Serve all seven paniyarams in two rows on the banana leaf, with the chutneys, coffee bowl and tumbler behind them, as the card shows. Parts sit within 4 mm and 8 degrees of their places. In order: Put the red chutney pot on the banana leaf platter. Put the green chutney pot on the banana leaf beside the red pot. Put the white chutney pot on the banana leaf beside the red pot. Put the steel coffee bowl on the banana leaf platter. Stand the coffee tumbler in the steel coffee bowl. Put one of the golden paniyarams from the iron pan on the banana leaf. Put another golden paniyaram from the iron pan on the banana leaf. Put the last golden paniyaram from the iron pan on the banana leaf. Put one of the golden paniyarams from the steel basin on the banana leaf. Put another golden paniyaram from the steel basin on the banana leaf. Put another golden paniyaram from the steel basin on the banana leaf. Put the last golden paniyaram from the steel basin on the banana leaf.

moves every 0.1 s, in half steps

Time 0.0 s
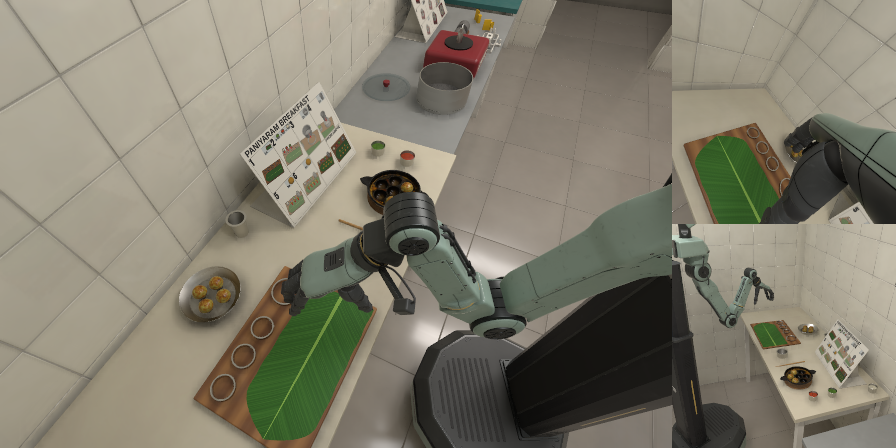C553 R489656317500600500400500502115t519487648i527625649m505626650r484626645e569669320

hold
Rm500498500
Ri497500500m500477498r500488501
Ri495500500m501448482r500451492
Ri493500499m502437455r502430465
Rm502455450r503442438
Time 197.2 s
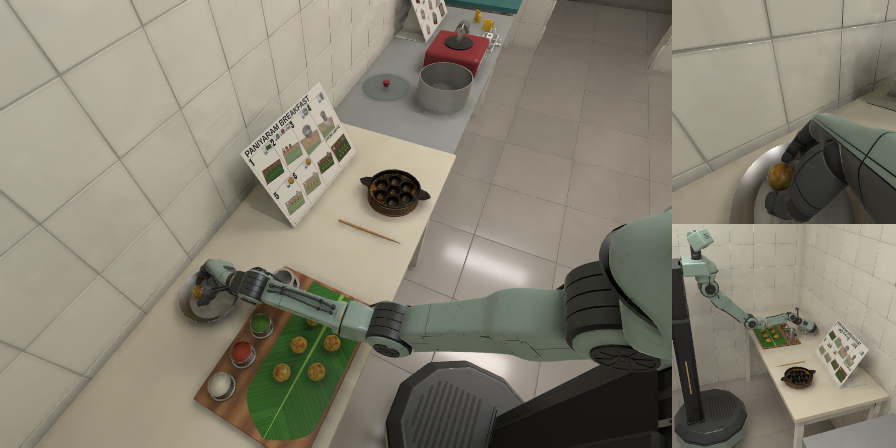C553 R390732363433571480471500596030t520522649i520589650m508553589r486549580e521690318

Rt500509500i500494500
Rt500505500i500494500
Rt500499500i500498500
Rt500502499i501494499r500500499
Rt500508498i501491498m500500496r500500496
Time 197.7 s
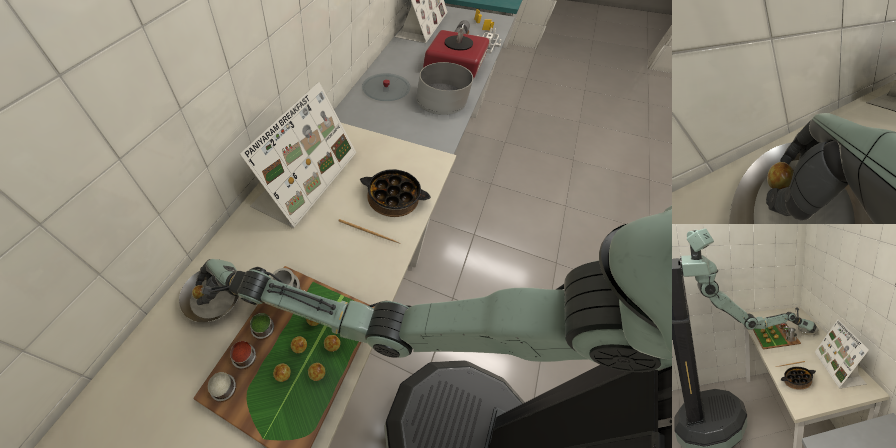C553 R390732363433571480471500596023t520526649i520584650m508553589r486549579e521690318

hold
Rt501509499m500500496r500500496
Rm500500496r500500497
Rr500500497
Rm500500496r500501497
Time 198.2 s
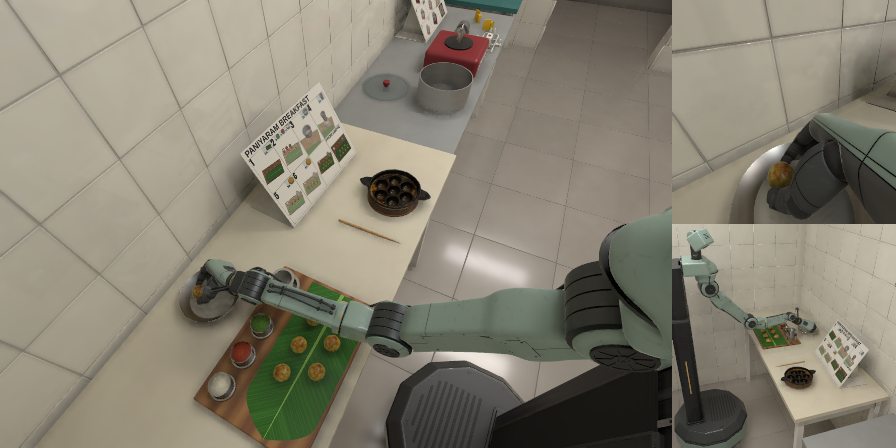C553 R390732363433571480471500596022t520527649i520584650m509553582r486549573e521690318

hold
R500498500i501492499m500500496r500501497
R500490500
R500478500m500500497r500501497
R502462498
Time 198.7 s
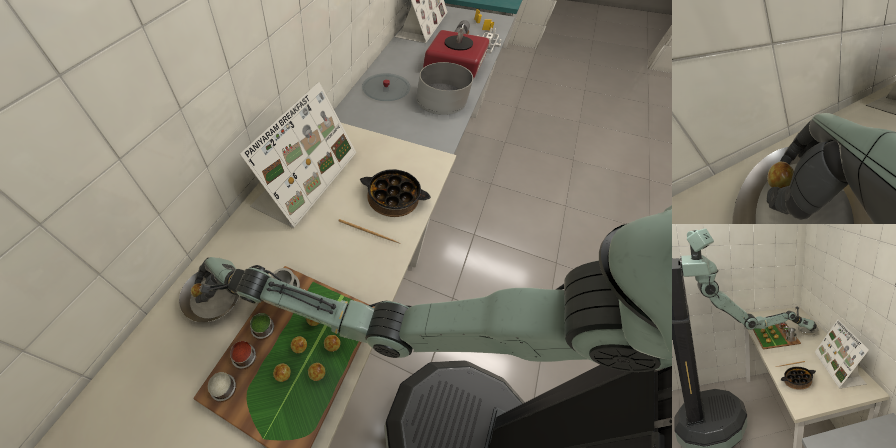C553 R390729363433571480471500596022t520527649i520584650m509553577r486551569e521690318

R508452492500502500500m500501498r500501498
R527458473500506500500
R548470452500508500500
R562478438500508500500
R570482430500508500500
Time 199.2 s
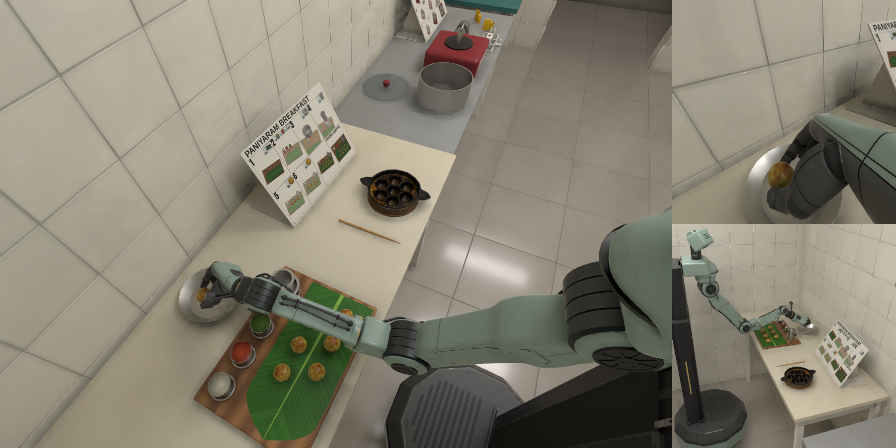C553 R402719353431571484477500597022t520528649i520584650m509554576r486551567e530698311

R575488424498508500500
R575490424498506500500
R575492424500506500500
R575492424500506500500
R575494424500506500500
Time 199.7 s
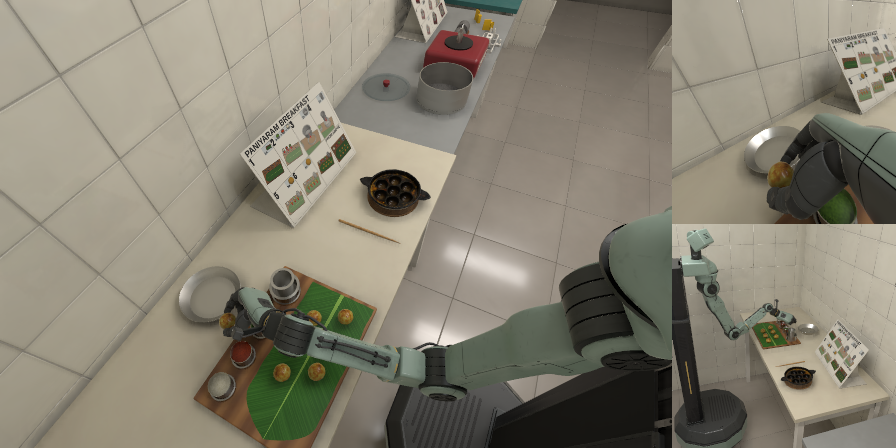C553 R423716333430570489484500599022t520528649i520584650m509554576r486551567e548709300

R575496424500506498500
R575498424498506498500
R575500424498506500500
R575502424500506500500
R575502424500506498500
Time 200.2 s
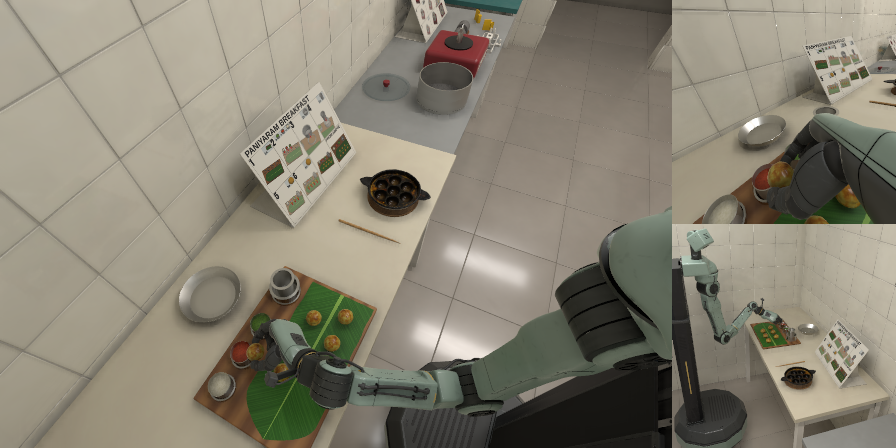C553 R444715312429570494491500600022t520528649i520584650m509554576r486551567e566715293

R575506424500506498500
R575510424500506498500
R573516426498508498500
R568522430498508500500
R556532444500506500500
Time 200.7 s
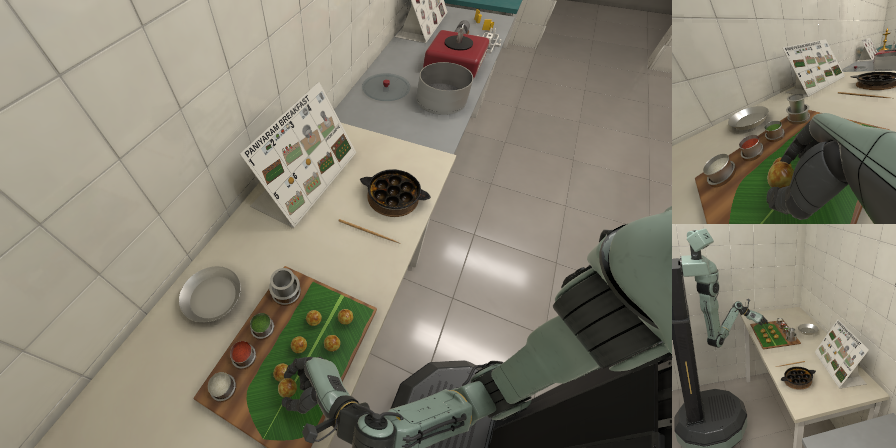C553 R464719293429570499499500600022t520528649i520584650m509554576r486551567e580717292

R541538457500506498500
R525536473
R510532486498502498500
R504520496
hold
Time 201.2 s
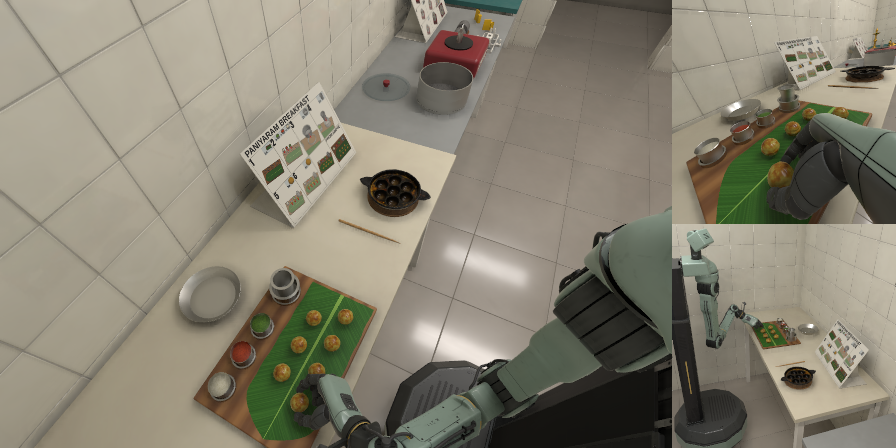C553 R469726288429571501502500600022t520528649i520584650m509554576r486551567e584717293

hold
R498506500
R498512500
R500514500
R500512500
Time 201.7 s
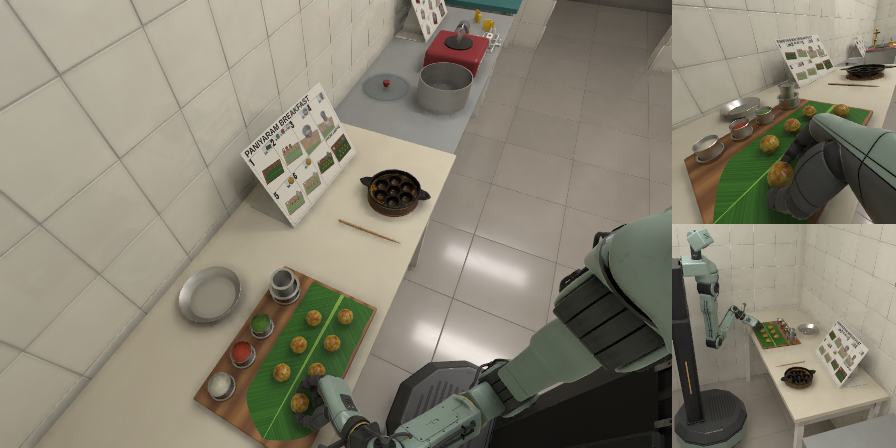C553 R469729288429571501502500600022t520528649i520584650m509554576r486551567e585717294

R500508498
R500506500t500506499i501494499
R500504500t500502500i500498500
Rt500499500i500501500
hold
Rt500499500i500501500
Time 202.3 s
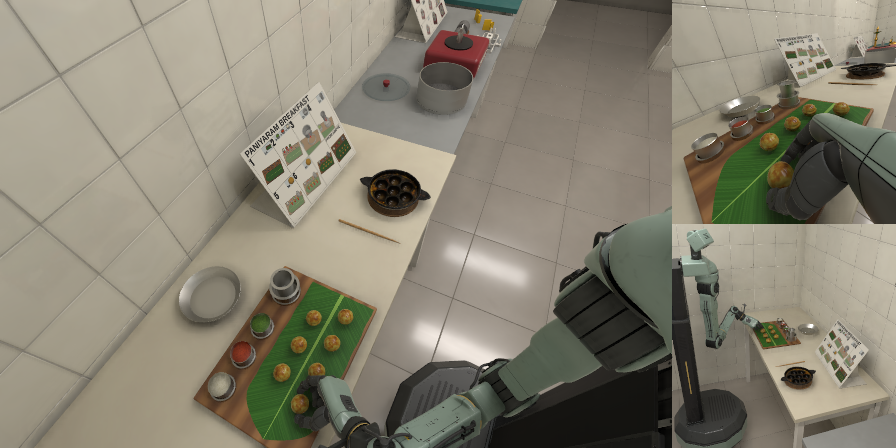C553 R469730288429571501502500600025t520526649i520585650m509554576r486551567e585717294

Rt500499500i500501500
Rt500497500i499503500
Rt500495500i500506500m500499504r500499503
Rt500496500i500505500m500498508r500497507
Rt500498500i500502500m500498509r500498509
Rm499500507r500499507
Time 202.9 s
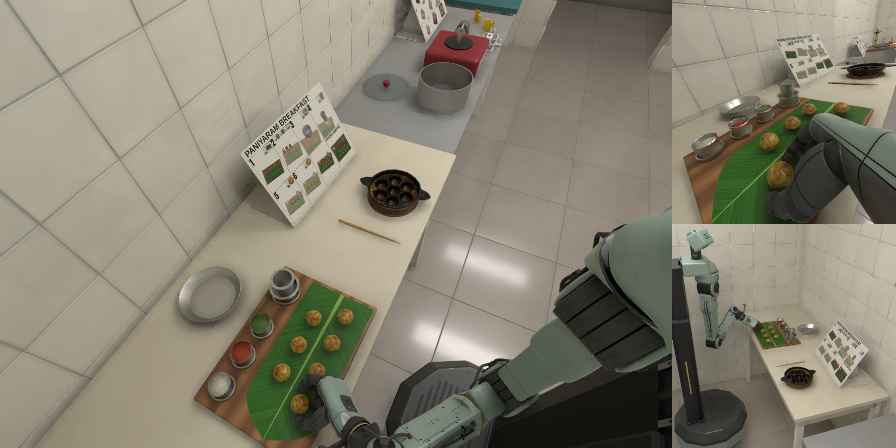C553 R469730288429571501502500600031t519521649i519591651m509552583r486549574e585717294

Rm499501506r500500505
hold
Rr500500502
Rm500500501
hold
Rm500500501
R502498500
R504490500
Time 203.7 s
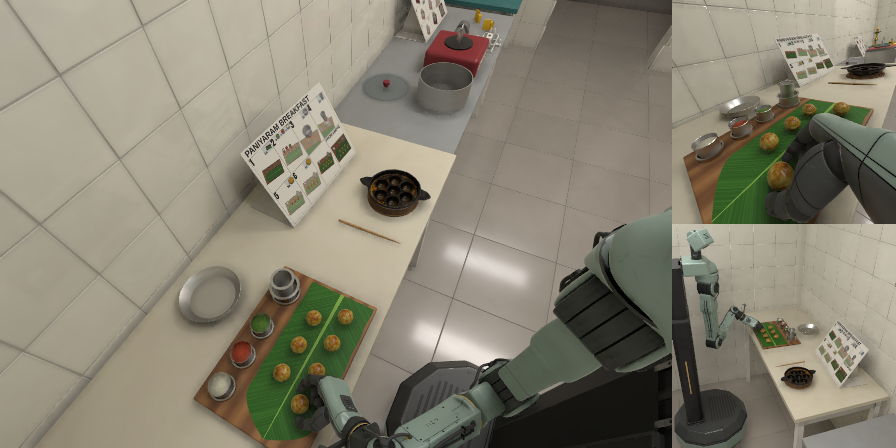C553 R469729288429571501502500600031t519521649i519591651m508552589r486549580e585717294

R506478500
R506462496502498500500
R506448490502496500500
R505436474500492500500
R503426456500488500500
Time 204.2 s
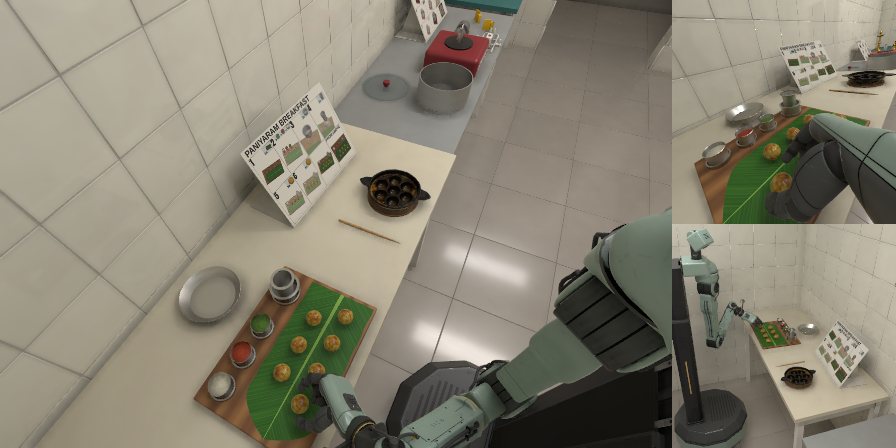C553 R471720287429571500500500600031t519521649i519591651m508552589r486549580e583717292

R506422444500486500500
R508420436500486500500
R512420434500484500500
R514424436500484500500
R514438446500486500500
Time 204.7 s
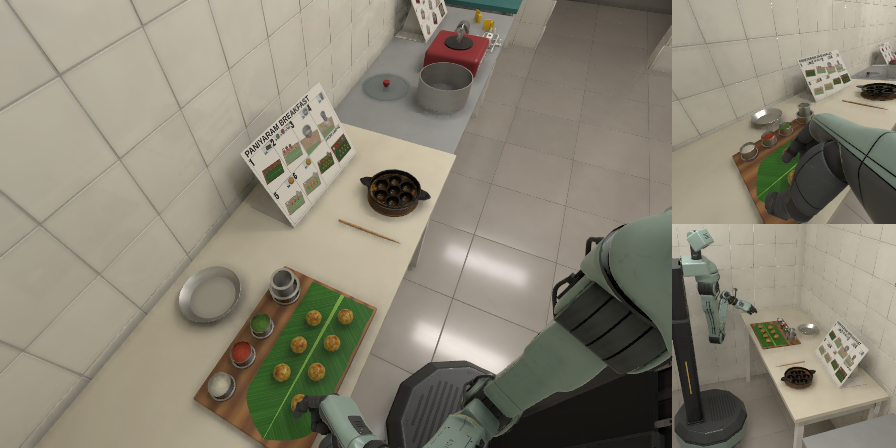C553 R474696268430571490485499599031t519521649i519591651m508552589r486549580e573715284

R511450456498488500500
R505466466498490500500
R503478476500492500500
hold
R500498498
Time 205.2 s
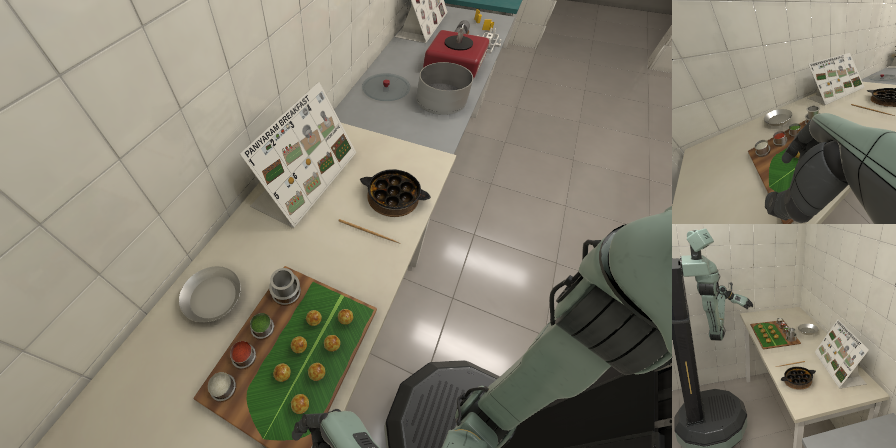C553 R476688260431571484477500597031t519521649i519591651m508552589r486549580e568714278

hold
hold
hold
hold
hold
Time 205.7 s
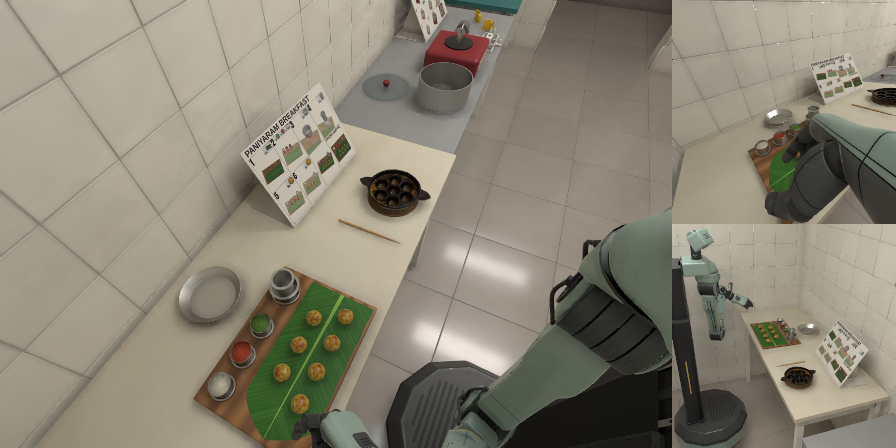C553 R476688260431571484477500597031t519521649i519591651m508552589r486549580e568714278

hold
hold
hold
hold
hold
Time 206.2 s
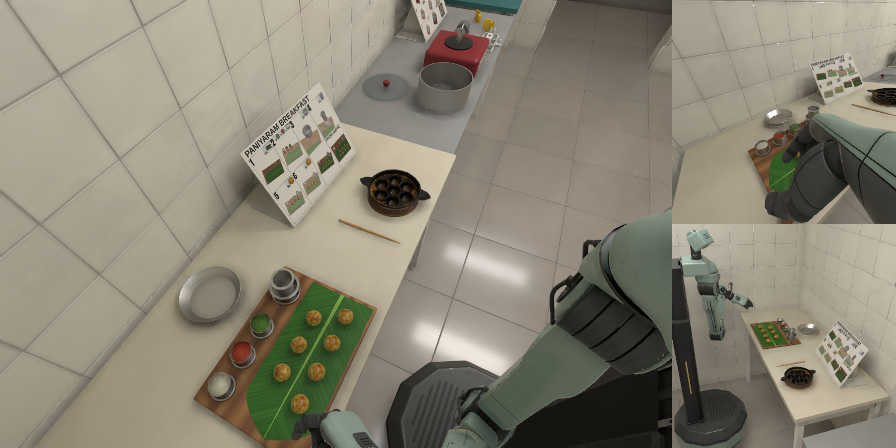C553 R476688260431571484477500597031t519521649i519591651m508552589r486549580e568714278

done
